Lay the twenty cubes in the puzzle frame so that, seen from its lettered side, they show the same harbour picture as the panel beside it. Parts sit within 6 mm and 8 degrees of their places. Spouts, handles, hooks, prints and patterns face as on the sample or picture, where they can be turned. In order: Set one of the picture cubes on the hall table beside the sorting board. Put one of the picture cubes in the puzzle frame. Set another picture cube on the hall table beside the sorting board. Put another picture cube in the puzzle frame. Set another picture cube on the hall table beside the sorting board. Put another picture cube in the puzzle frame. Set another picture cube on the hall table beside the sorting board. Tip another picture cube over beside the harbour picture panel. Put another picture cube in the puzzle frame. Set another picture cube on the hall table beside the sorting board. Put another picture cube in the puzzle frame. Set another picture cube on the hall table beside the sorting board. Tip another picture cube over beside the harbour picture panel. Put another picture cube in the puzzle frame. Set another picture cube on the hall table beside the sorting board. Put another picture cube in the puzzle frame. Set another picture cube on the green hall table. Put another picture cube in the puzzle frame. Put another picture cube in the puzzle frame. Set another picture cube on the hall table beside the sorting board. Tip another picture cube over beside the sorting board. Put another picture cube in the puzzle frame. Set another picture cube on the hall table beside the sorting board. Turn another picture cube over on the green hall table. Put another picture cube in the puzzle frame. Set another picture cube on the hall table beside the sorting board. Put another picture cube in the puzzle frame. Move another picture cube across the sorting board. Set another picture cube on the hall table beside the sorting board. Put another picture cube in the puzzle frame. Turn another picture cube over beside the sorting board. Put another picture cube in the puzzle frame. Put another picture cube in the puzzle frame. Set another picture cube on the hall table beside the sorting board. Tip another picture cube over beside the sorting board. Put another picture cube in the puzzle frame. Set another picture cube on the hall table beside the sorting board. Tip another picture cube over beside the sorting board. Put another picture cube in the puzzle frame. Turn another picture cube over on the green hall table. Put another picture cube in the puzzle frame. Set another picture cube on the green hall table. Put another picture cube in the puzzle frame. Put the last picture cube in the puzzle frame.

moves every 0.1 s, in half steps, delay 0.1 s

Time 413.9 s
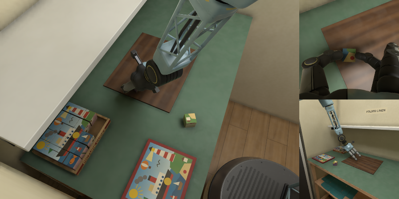C557 R487672383467582547580497560032t500471658i530614666m500526659r470612667e544509317

R500476500
R499464498500498500500
R485448478500494500500
R469444456500488500500
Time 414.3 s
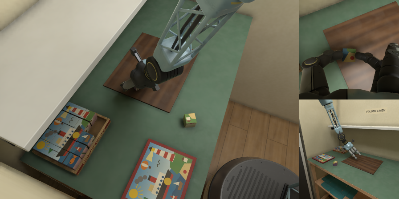C557 R487667383467582547580498560032t500471658i530615665m500526659r470611668e545506316

R448460424500480500500
R434484403500472500500
R424500392500470500500
R424502392500470500500e489506460
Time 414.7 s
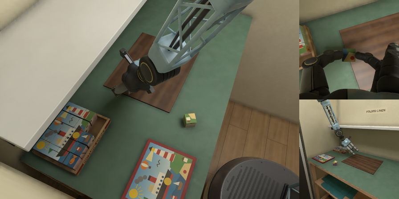C557 R478659370461582542571498570032t500471658i530615665m500526660r470611668e547500308

R423502388498468500500e489508460
R424500392500468500500e491508467
R427500397500470500500e492510473
R434500405500474502500e491510477
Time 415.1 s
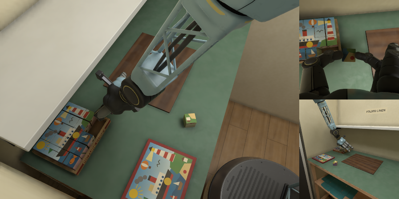C557 R462660348453582533554497584032t500471658i530615665m500526660r470611668e545502299

R448500424498478501500
R465500449498484500500
R481498475
hold
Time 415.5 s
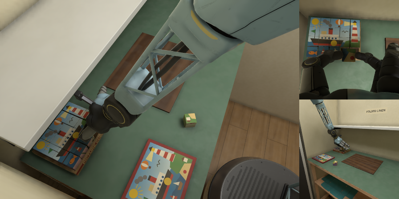C557 R451660332449582525541497591032t500471658i530615665m500526660r470611668e543504295

R500500500500500502500
hold
hold
hold
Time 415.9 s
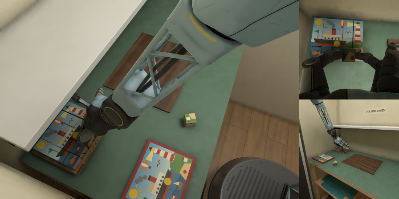C557 R450660331448582525540498592032t500471658i530615665m500526660r470611668e543504295

R502498500
hold
hold
hold
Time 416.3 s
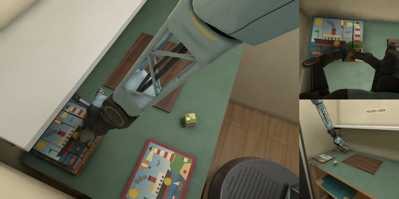C557 R450660330448582525540498592032t500471658i530615665m500526660r470611668e543504295

R497504503
R496508507
R497516505
R498522501
R496526499
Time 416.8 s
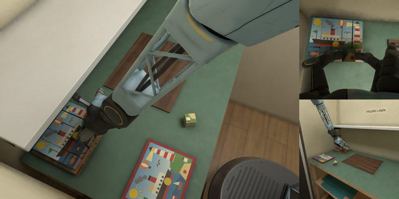C557 R450662331448582525540498592032t500471658i530615665m500526660r470611668e542505296

R494526501
R496524501
R500524500
R500522498
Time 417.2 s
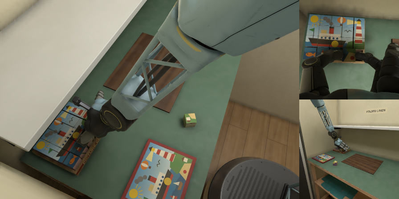C557 R449667331448582525540498592032t500471658i530615665m500526660r470611668e540510297

R499518496
R496510493
R496506491
R497502493
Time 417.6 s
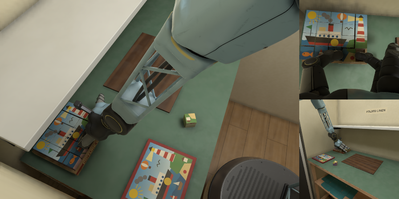C557 R449671330448582524540498592032t500471658i530615665m500526660r470611668e539513297

hold
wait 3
R499502498
R499502496i500501499
Rm500499500
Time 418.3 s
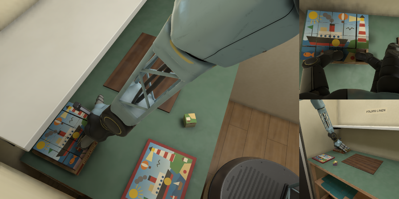C557 R448671330448582524540498592032t500472657i530615665m500527660r470611668e538513297

Rt500499500i500501500m500499500
Ri500501499m500501500
R500498498t500498500
R500484498t500497501m500502500
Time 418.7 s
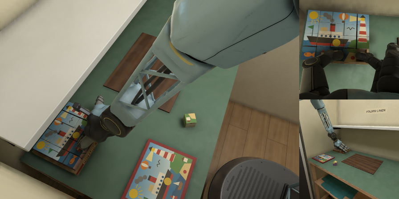C557 R448671329448582524540498592032t500472657i530614666m500528660r470611668e538513296

R506468501500498498500t500496501i500499501m500502500
R534458506497488493500i500505496m500502500r500506496
R565458511496476489500i500507494r500510493
R588470518495466485500i500508493m500501500r500510492
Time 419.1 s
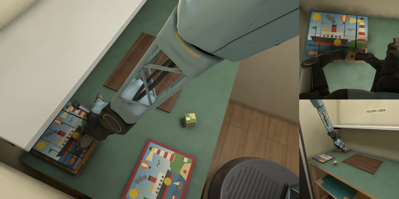C557 R450666329449583523537497593037t500469658i530615665m500530660r470612667e541508297

R594484518494462482500t500499500i500506495r500507494
R595494514494462482500i500504497r500505496
R599496517496458481500i500502498
R603494516498454481500r500505496
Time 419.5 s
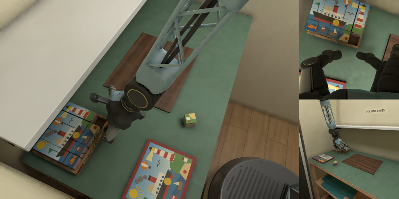C557 R468662332455589509514497599039t500468658i530624658m500530660r470620661e552497319

R601494517500450482500i500501499r500502498
R595496516501446486500i500503497
R589496515501442488500i500503497r500501499
R583498513500440492500i500504496
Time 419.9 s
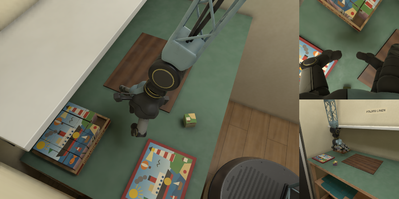C557 R486661334464593498485496599039t500468658i530621660m500530660r470623658e564492336

R573498513499436494500
R567498513499434498500e569516600
R563498513496434501500e570520596
R561498512495436503500e574528597
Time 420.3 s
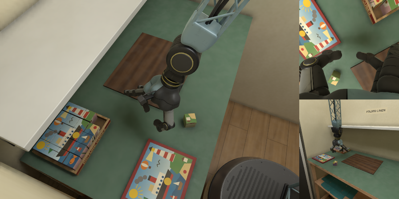C557 R503661336473595484441497581039t500468658i530621660m500530660r470623658e576493355

R561498512491436504500e579536601
R565500513486438507500e582542597
R567500513482440508500e585550596
R569500514478442507500e583558593
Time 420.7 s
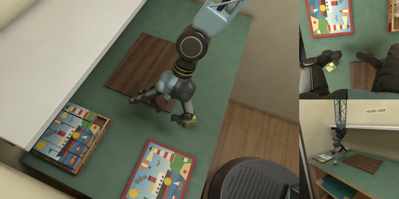C557 R516660338480593468412498548039t500468658i530621660m500530660r470623658e591498373

R569498514474444506500e582568591
R571506514470446505500e571578582
R573522515467446503500e551594573
R565538513469452499500i500505496
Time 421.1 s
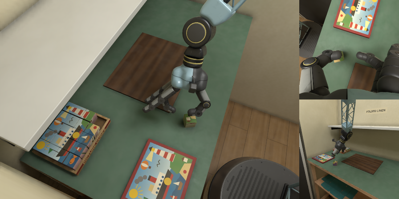C557 R530660340492585448401498511039t500468658i530622660m500530660r470623658e606510390

R539548507480470497500
R514546501i500503497
R502528499498498500500
R500512500
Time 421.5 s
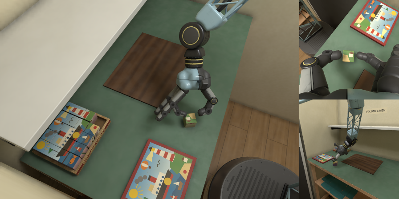C557 R539668341505577436401498489039t500468658i530625657m500530660r470623658e608526398

hold
hold
hold
hold
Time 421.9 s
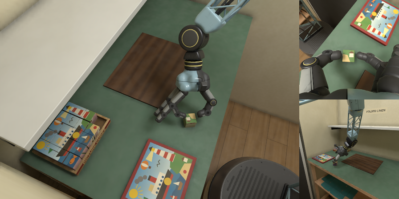C557 R539669341505577436401498489039t500468658i530625656m500530660r470623658e608527398

hold
R499508504
R499518506500502500500
R499524504
R500522500t500502500m500498500
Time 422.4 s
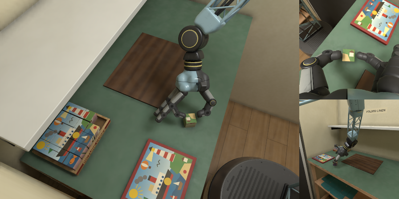C557 R539671342505577436401498489039t500468658i530625656m500530660r470623658e608528399

R500514500t500505500m500495500
R500508500
Rt500504500m500495500
Rt500499500i500499501m500499499r500501499
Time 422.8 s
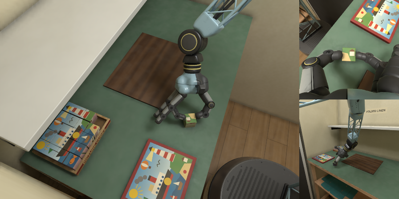C557 R539674342505577436401498490033t500471658i530625656m500527660r470623658e607531399

R498500500t500500499i500495504m500497498r500499501
R500498500i500493506r500497503
Rt500501499i500493506m500497499r500496503
R500496500i500493505r500496503
